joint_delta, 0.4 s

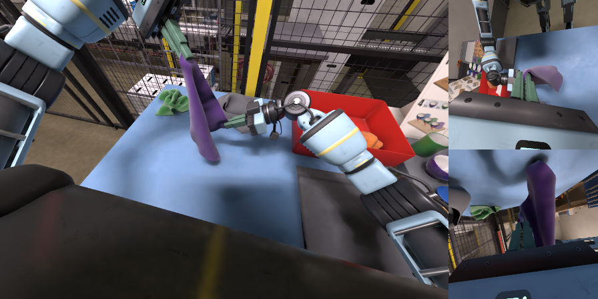R joints 86 15 -59 77 -73 59 -56, 539 94 141, -13 90 -42, -99 -14 1, 3. L joints 118 38 -61 73 132 -109 -136, 505 188 356, -39 -61 -69, 1 74 -67, 3. Torso joints 406. Base. Head 14 54. Camera 184 18 501, 56 14 -81, 25 -97 0

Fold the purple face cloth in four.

R576569461601428518654497 L479539527540482546464499 B500500500
